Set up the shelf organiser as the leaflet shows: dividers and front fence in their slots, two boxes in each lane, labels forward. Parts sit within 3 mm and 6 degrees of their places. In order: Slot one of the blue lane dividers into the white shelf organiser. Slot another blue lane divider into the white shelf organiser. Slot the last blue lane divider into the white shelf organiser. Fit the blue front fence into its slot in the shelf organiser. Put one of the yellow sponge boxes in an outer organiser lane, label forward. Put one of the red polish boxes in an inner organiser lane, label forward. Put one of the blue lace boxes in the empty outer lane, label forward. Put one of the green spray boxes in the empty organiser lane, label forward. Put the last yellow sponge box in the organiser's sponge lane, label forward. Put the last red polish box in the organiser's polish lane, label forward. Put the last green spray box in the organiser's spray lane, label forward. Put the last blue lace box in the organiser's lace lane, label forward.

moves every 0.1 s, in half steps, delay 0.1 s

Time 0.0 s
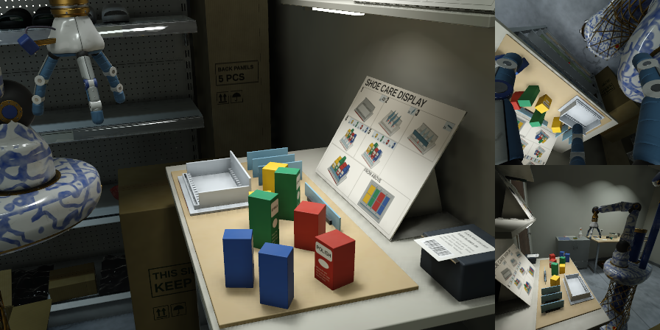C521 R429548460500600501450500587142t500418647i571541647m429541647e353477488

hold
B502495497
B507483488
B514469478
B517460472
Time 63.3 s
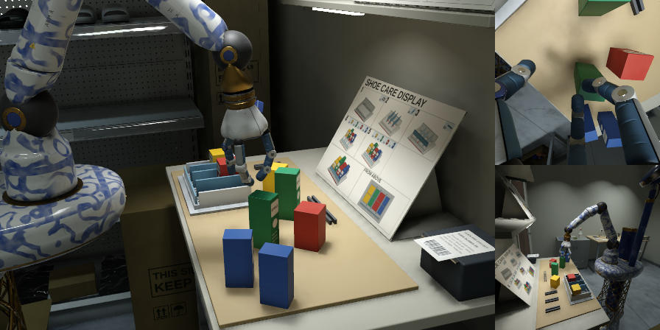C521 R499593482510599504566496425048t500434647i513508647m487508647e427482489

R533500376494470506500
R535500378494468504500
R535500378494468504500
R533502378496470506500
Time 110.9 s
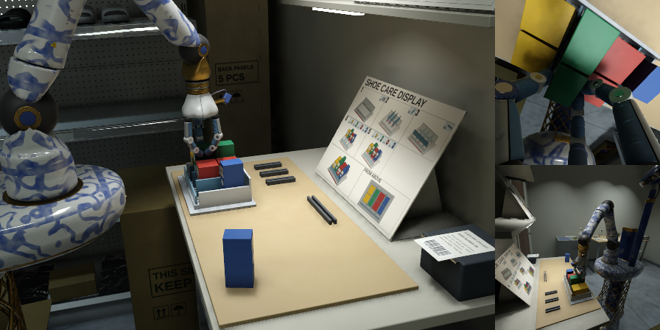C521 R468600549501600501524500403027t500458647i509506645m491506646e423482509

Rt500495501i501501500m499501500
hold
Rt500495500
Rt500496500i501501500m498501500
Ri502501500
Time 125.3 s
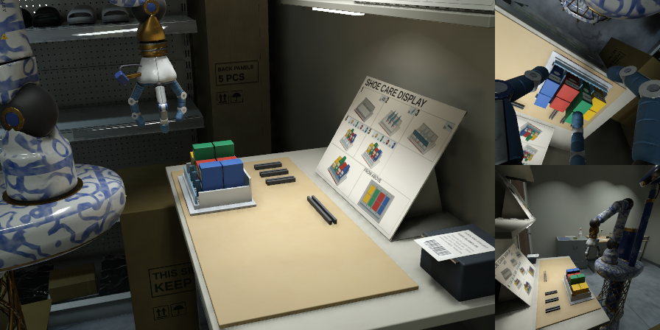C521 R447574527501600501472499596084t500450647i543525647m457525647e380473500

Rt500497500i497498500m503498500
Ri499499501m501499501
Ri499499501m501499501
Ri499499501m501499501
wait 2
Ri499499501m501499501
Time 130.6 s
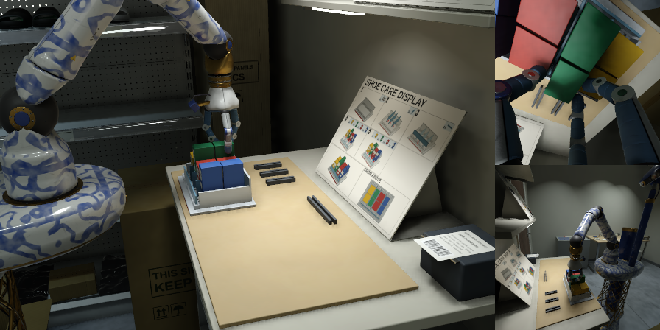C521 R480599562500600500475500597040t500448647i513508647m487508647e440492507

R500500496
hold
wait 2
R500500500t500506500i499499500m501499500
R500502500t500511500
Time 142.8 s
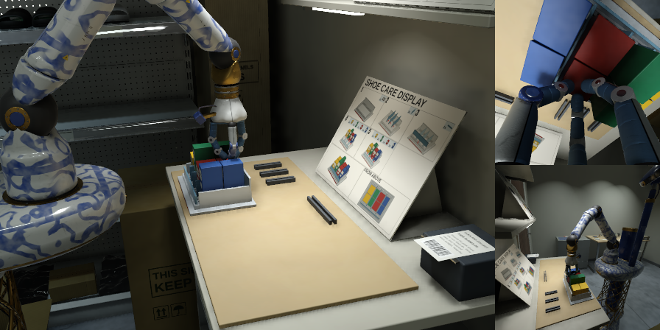C521 R484602544499600500475499597012t500487647i512507646m488507646e440490499

R498504498
Rt500497501
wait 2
R498498498
R498492498
R500476498
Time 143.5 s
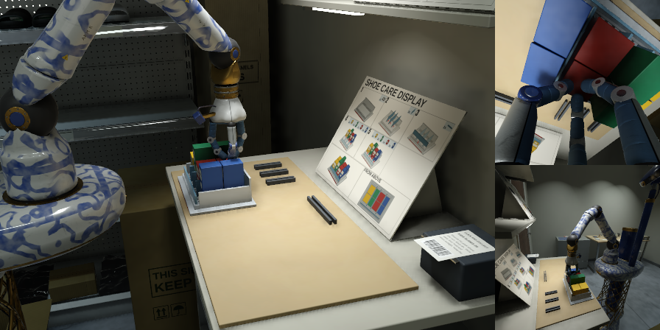C521 R484602544499600500475499597013t500485647i512507646m488507647e439490498

R500458500t500501499
R498450500
R500452500
R500470500t500501500
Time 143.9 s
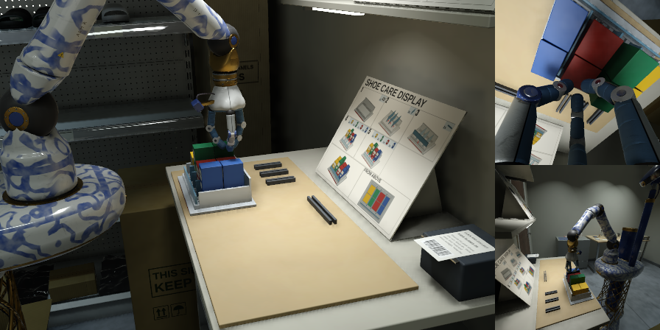C521 R484594544499600500475499597013t500485646i512507647m488507647e436487497

R500488500
hold
hold
R490488496t500497500i503501500m498502500
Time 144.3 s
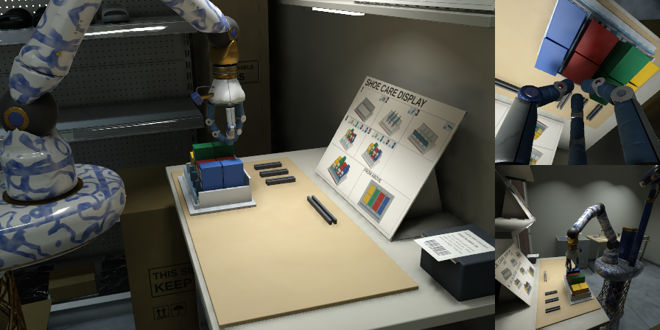C521 R484591544499600500475499597012t500486647i512507647m488507647e434486497

R476472488t500491500i507504500m493505500
R452448480t500486500i512507500m488507500
R432434470t500483500i515509500m485508500
R414440463t500483500i516509500m484509500
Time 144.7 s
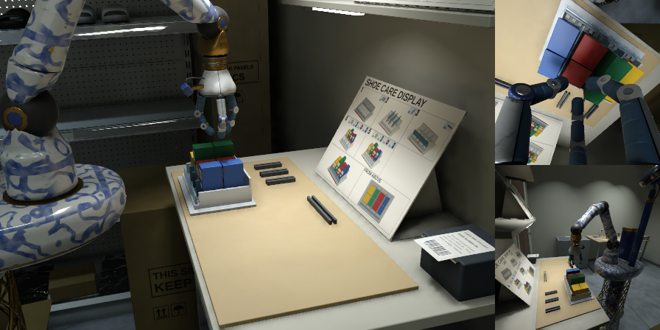C521 R477583541499600500475499597032t500475647i520512646m480512646e426481496

R404458461t500483500i516510500m484509500
R408480463t500483500i516509500m484509500
R420494467
R444500474
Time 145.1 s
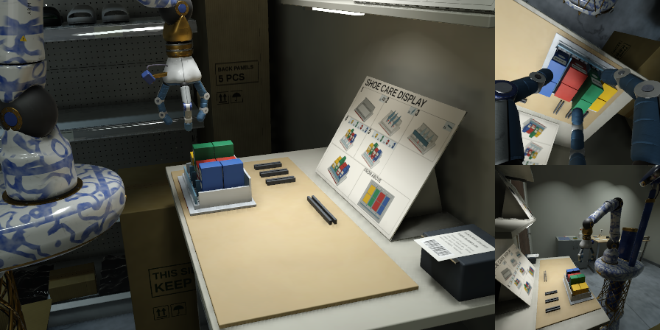C521 R458576533500600500476500597075t500454647i539523647m461522647e400473497

R466500484m497502500
R484500492
hold
hold
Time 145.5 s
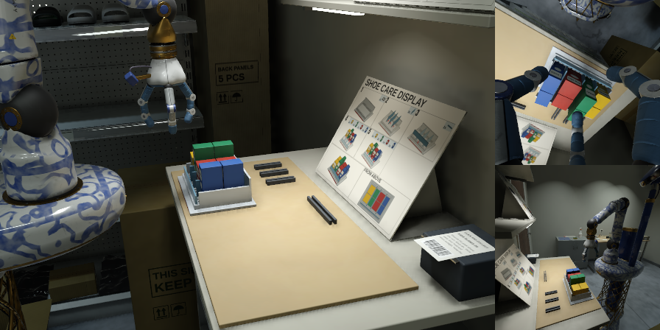C521 R452576530499600500476500597083t500450647i543525647m457525647e388473499

hold
hold
hold
hold
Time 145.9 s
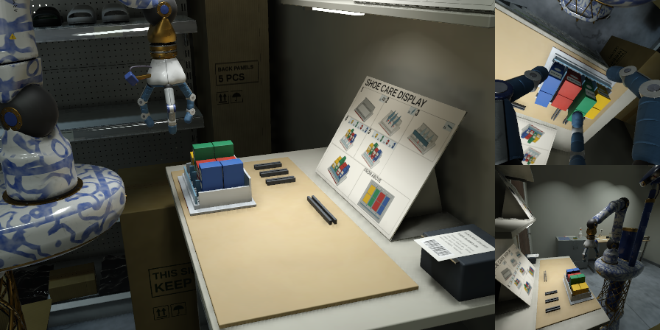C521 R452576530499600500476500597084t500450647i543525647m457525647e389473499

hold
hold
hold
hold
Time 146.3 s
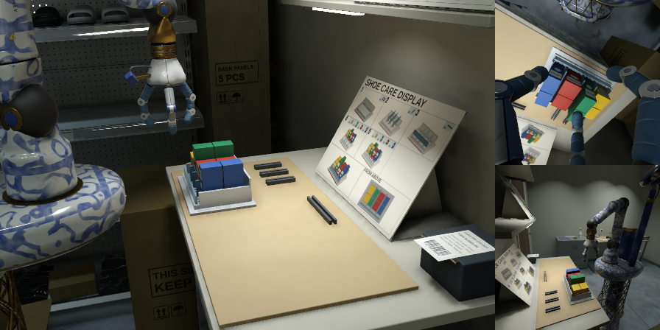C521 R452576530499600500476500597084t500450647i543525647m457525647e389473499

done
